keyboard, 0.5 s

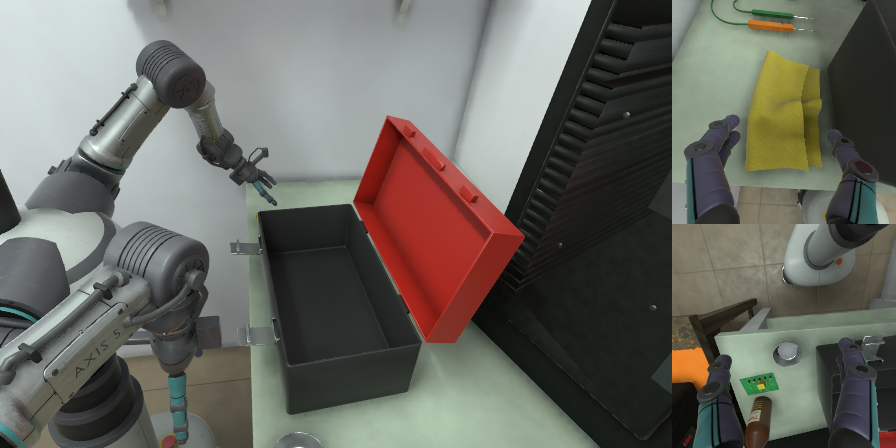R -132 413 272, 0 100 0, -18 0 98, 83, tips 0 -50 96, 8 49 97, -8 49 97. L -117 528 869, 67 73 12, 18 0 -98, 71, tips 0 41 96, 8 -41 97, -8 -41 97. Camera 634, 4 57 82, 100 -6 0

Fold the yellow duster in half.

L> a2 f33 s9 k1 q2 j21 z7 middle 0 -1 0
